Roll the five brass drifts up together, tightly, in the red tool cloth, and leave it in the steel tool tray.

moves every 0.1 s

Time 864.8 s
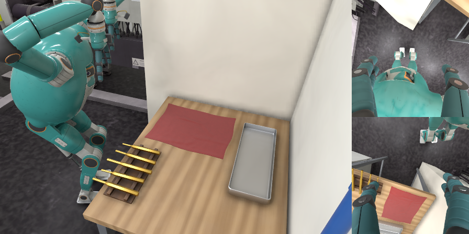C537 R431614477500600500495500600126t500425646i512574647m488574647e373576434 L428613545500600500507500400126t500575645i512426647m488426647e433570618

Rt500501500i500499500m500499500
R500500500500495500500t500509500i500491500m500491500 L498500509
R501501501500488500500t500512500i500488500m500488500 L496500523
R502502502500480500500t500511500i500489500m500489500 L493501539
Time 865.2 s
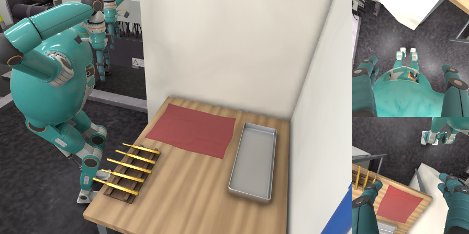C537 R431615477500600500482500598112t500435646i512564647m488564647e374577433 L427613552501600500507499400126t500575645i512426647m488426647e433570623

R502502502500474500500t500508499i500490499m500490499 L491501552
R503502501500471500500t500507500i500489500m500489500 L489501560e485508558
R503502501500470500500t500506500i500489500m500489500e509505497 L488501564e478510561
R502502501500470500500t500506500i500488500m500488500 L485501565e472513561
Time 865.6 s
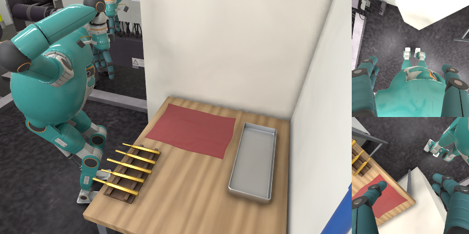C537 R432616478500600501441500581092t500443646i512552647m488552647e379581430 L422614579501600499507499400126t500575645i512426647m488426647e426574648

R502502502499471500500t500507500i500489500m500489500e507504498 L482501564e466516559
R503503501499471500500t500508500i500489500m500489500 L479501563e458518556
R503502501500470500500t500508500i500488500m500488500 L475502563e450521553
R502502501500471500500t500508500i500488500m500488500 L470502560e443523548
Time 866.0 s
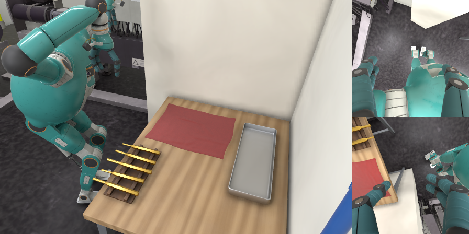C537 R433617478500600500412500547070t500452646i512538647m488538647e384584428 L412615607501600499507499400126t500575645i512426647m488426647e408583674

R502502501500472500500t500509500i500489500m500489500 L466502557e436525542
R501501501500478500500t500509500i500495500m500495500 L472502543
R500501501500489500500t500509500i500496500m500496500 L485501522
Rt500512500 L494500509
